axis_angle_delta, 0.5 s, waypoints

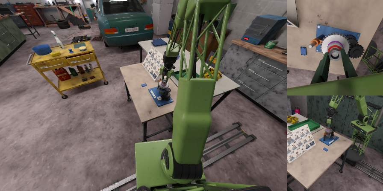R 686 -84 185, 0 0 -100, -75 -66 0, 31. Base. Camera 17 186 793, 64 -7 -76, -11 -99 0

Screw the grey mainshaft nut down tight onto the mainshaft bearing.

rotation: 0.00 0.00 -1.00 39.4; gripper: 2.7
